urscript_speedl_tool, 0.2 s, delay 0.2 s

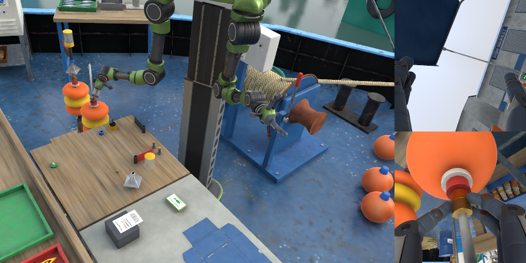R -551 1278 1857, -41 90 -15, 15 -10 -98, 19, tips 0 -19 144, 12 18 146, -12 17 146. L 410 746 1069, 25 -59 -77, 18 81 -56, 126, tips 0 75 145, 12 -74 147, -12 -74 147. Base. Camera 2178, 6 63 78, 100 -10 0

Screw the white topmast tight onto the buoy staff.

speedl(in_tool([0.001, 0.006, -0.001, 0.89, -0.20, 1.91]), a=5) # right
rq_move(247) # right
set_thumb([0.000, 0.000, 0.000]) # right
set_index([0.000, 0.000, 0.000]) # right
set_middle([0.000, 0.000, 0.000]) # right
speedl(in_tool([-0.002, 0.001, 0.000, 0.00, 0.00, 0.00]), a=5) # left
rq_move(0) # left
set_thumb([0.000, 0.000, 0.000]) # left
set_index([0.000, 0.000, 0.000]) # left
set_middle([0.000, 0.000, 0.000]) # left
set_base([0.000, 0.000, 0.00])
